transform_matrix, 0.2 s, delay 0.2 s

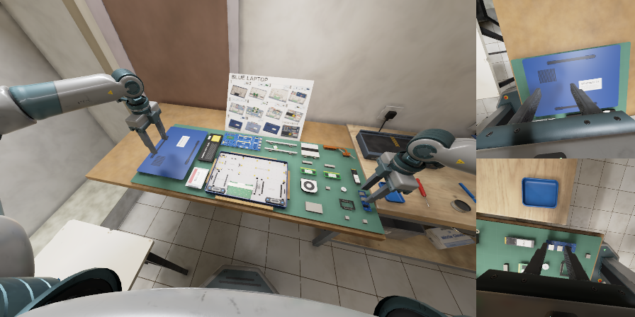R 462 -465 51, 0 0 -100, -99 14 0, 44. L 601 383 120, 0 1 -100, 99 -14 0, 76. Base. Camera 132 5 599, 65 5 -76, 8 -100 0
right matrix: -0.142 -0.990 0.002 0.462 -0.990 0.142 0.001 -0.465 -0.001 -0.002 -1.000 0.051; gripper: 0.044
left matrix: 0.139 0.990 0.003 0.601 0.990 -0.139 0.005 0.383 0.005 0.002 -1.000 0.120; gripper: 0.076
base: 0.000 0.000 0.000

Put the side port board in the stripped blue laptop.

right matrix: -0.142 -0.990 0.002 0.462 -0.990 0.142 0.000 -0.466 0.000 -0.002 -1.000 0.035
left matrix: 0.139 0.990 0.003 0.601 0.990 -0.139 0.004 0.383 0.005 0.002 -1.000 0.120
